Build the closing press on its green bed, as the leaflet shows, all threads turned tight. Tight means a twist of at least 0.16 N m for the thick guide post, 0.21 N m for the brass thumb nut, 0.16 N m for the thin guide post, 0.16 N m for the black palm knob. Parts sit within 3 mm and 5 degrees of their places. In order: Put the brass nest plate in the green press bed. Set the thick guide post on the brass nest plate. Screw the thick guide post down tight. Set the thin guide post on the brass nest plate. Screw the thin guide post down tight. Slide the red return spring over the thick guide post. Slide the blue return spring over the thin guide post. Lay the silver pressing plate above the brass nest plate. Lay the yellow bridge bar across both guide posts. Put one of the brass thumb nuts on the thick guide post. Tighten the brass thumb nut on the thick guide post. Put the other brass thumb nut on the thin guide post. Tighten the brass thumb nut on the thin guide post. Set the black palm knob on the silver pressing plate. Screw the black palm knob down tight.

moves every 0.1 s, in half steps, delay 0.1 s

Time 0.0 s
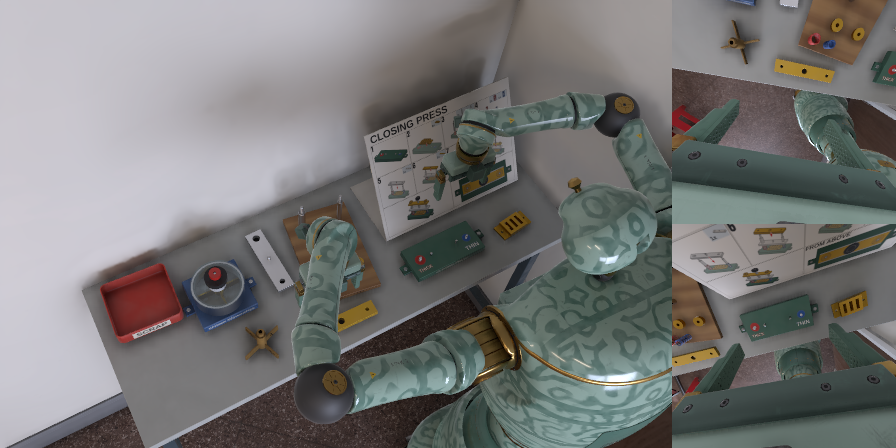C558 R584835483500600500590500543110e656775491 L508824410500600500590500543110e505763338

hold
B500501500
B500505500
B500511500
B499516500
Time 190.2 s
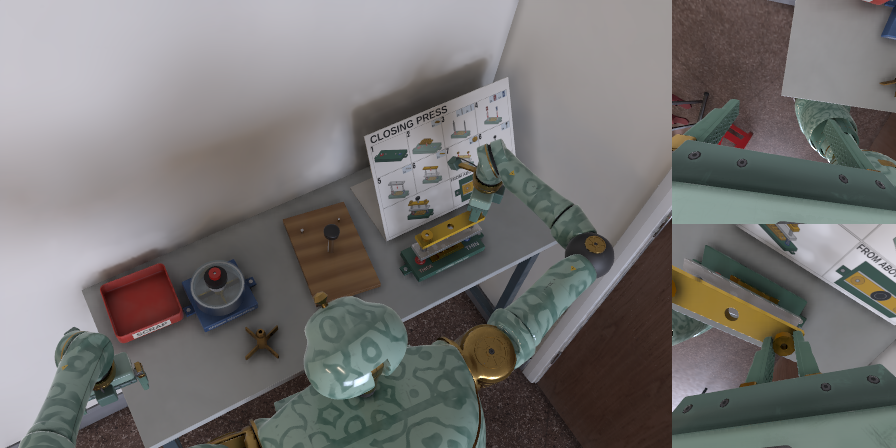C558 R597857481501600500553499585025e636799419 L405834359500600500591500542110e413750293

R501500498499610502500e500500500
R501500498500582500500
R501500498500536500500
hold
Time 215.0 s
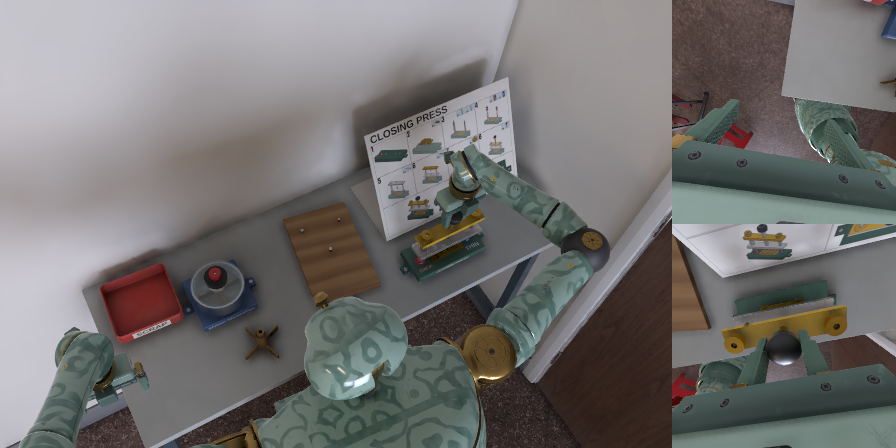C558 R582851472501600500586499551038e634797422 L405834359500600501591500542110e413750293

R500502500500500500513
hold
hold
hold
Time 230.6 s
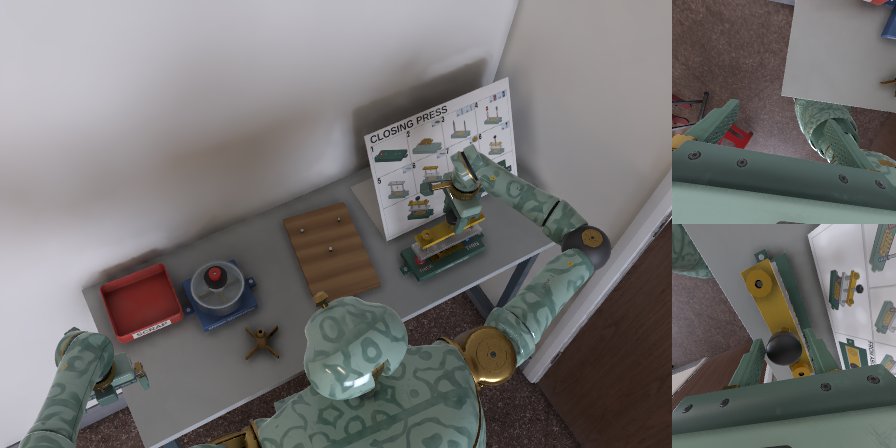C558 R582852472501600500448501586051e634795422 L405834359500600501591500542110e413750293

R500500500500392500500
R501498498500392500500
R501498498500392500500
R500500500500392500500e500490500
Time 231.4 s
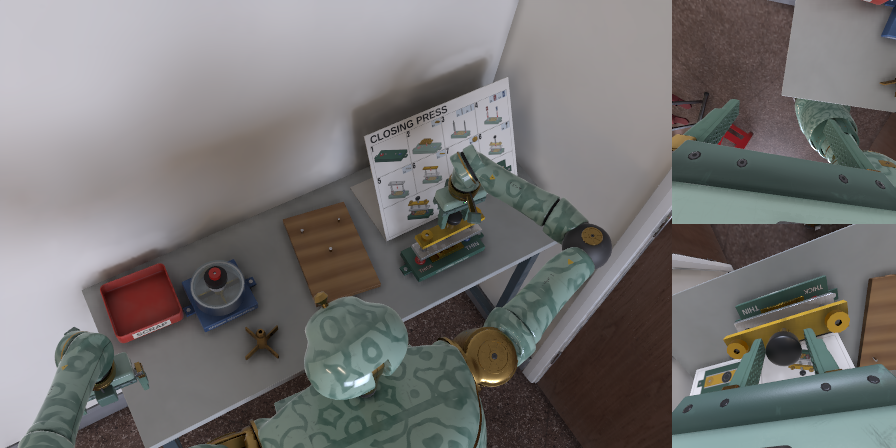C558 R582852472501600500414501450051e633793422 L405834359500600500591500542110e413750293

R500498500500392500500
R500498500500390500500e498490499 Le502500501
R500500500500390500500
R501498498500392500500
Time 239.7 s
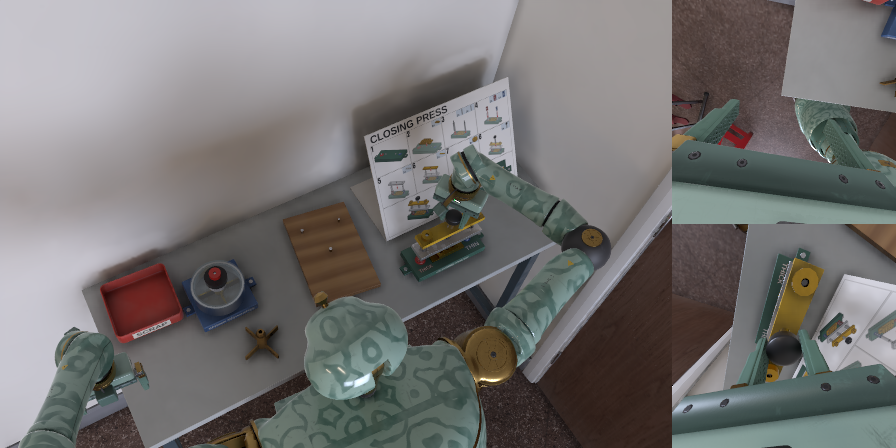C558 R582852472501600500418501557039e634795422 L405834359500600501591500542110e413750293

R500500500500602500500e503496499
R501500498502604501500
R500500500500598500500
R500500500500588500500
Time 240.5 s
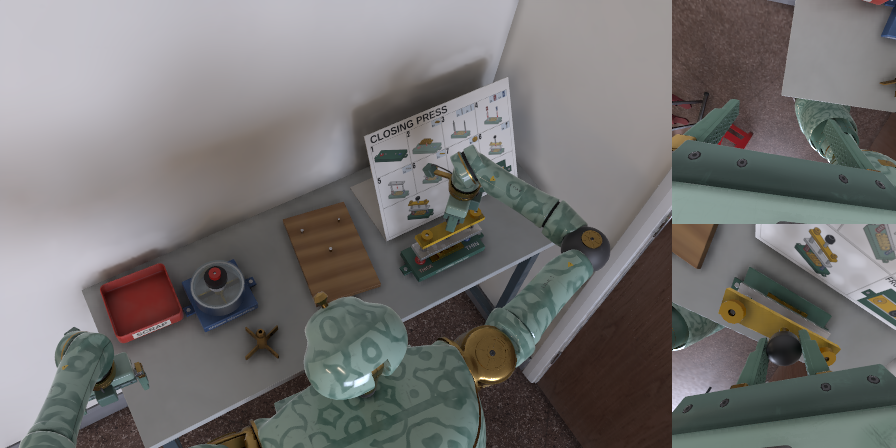C558 R582852472501600500536500593039e634796422 L405834359500600501591500542110e413750293

R501500498500524500500
R500500500500514500500
hold
hold
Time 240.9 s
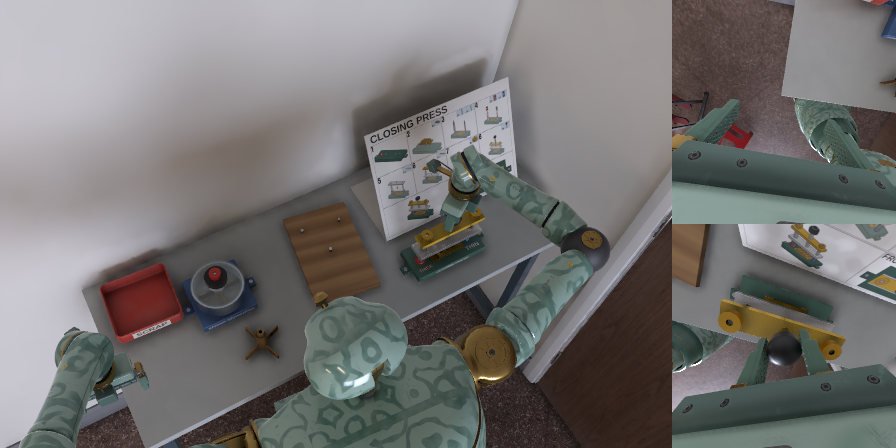C558 R582852472501600500550500587039e634796422 L405834359500600500591500542110e413750293

R501500498500502500527
hold
hold
R500498500
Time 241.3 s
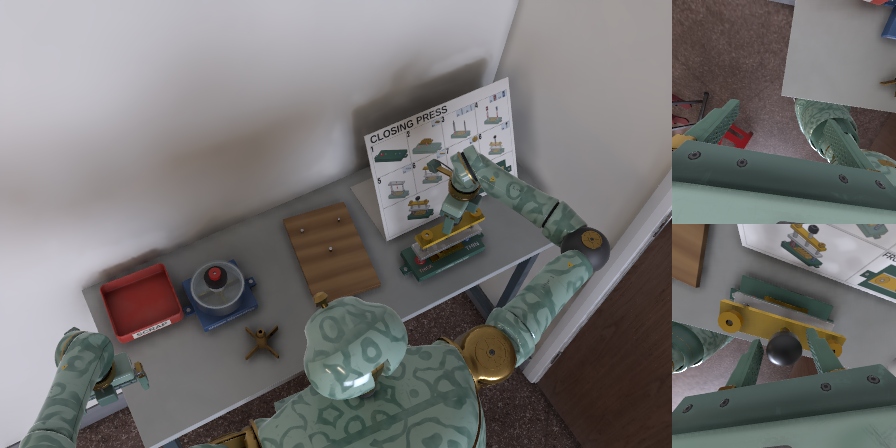C558 R582852472501600500551500586066e634796422 L405834359500600500591500542110e413750293

R500484500
R500460500
R498434492
R494412481
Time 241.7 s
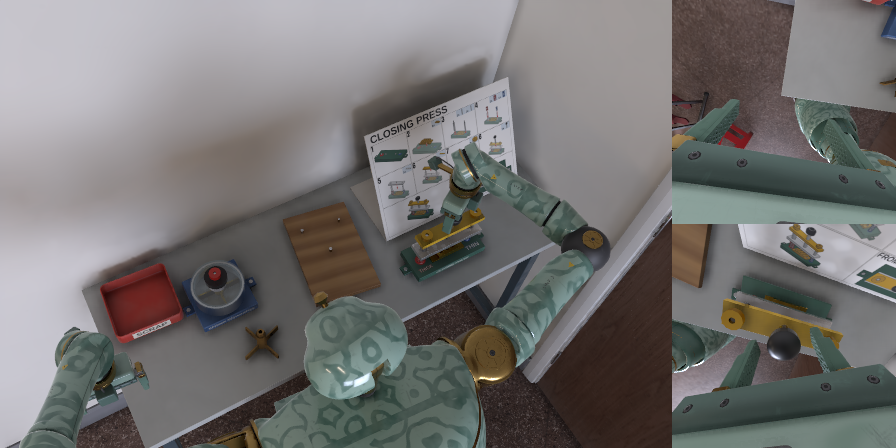C558 R582846472501600500551500586066e634795421 L405834359500600500591500542110e413750293

R487416461
R477442436
R476468431
R481484442
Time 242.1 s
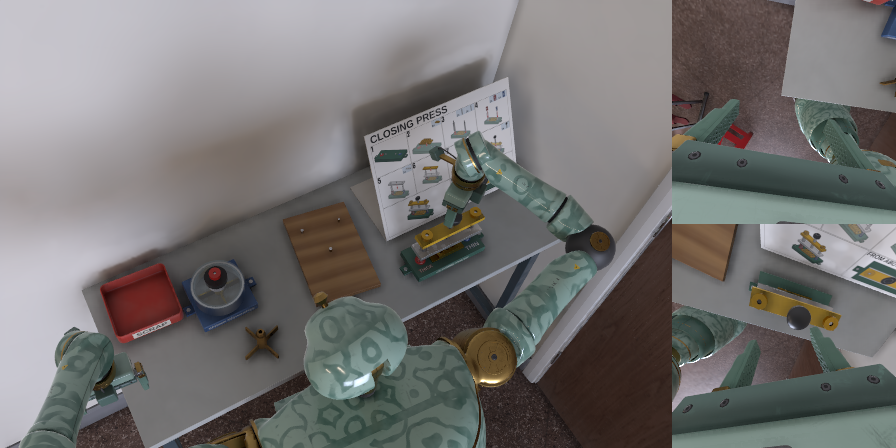C558 R579832464501600501551499586066e635792420 L405834359500600500591500542110e413750293

R487494464
R495498484
hold
hold
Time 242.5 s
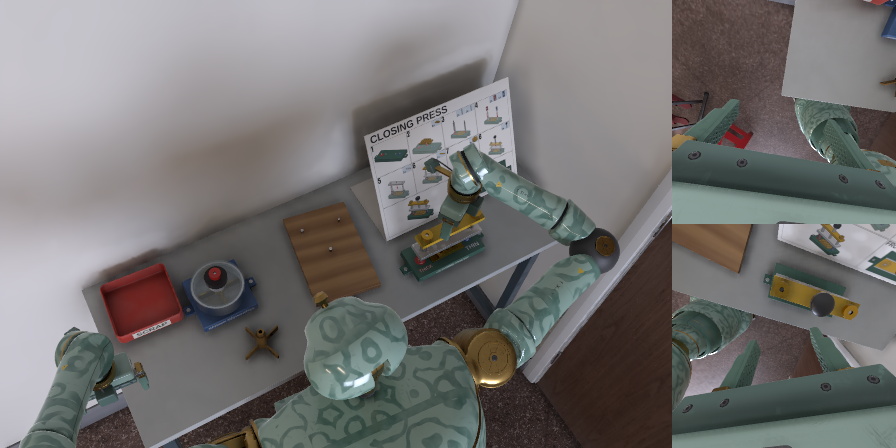C558 R576830456501600500551499586066e636792418 L405834359500600500591500542110e413750293

hold
hold
hold
hold
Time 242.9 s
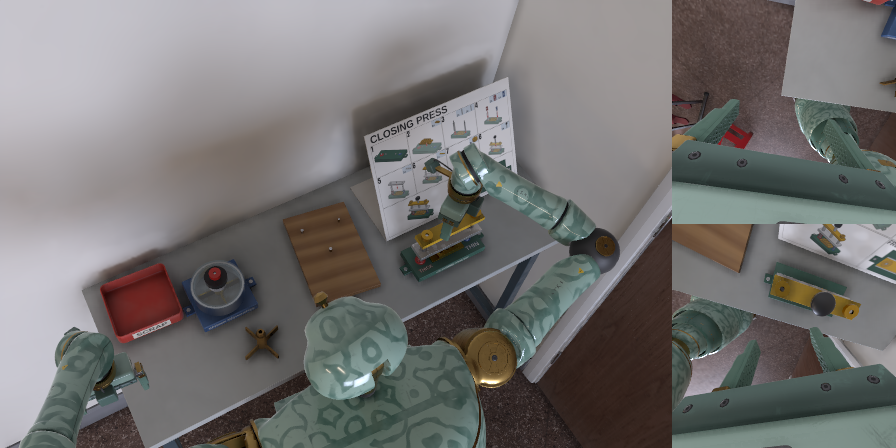C558 R576830456501600500551499586066e636792418 L405834359500600500591500542110e413750293

hold
hold
hold
hold
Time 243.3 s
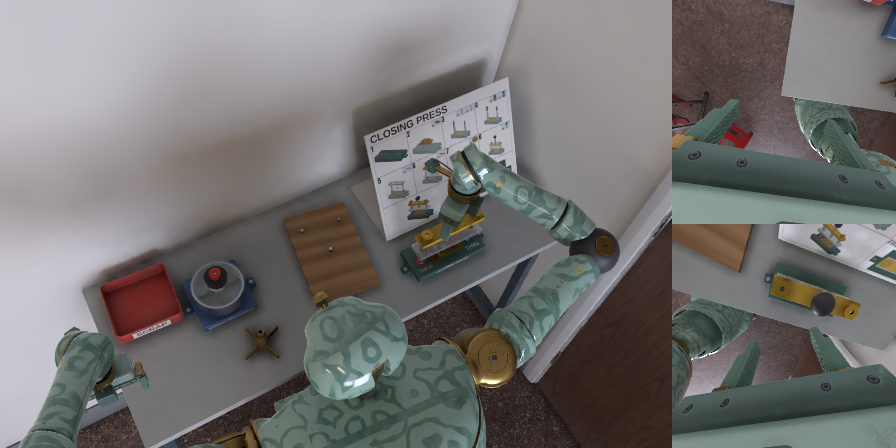C558 R576830456501600500551500586066e636792419 L405834359500600501591500542110e413750293

done
